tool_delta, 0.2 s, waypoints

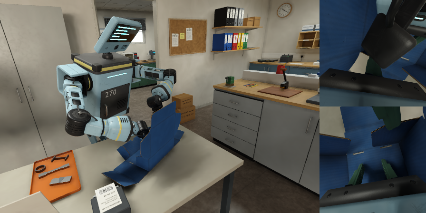R -49 589 887, 33 82 48, 83 -1 -56, 51. L 21 513 907, 34 91 -23, -76 41 51, 0. Base. Camera 607, -2 35 94, 100 5 0

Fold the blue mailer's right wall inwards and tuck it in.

R491499500499496505495 L499502508494500500500 B500500500
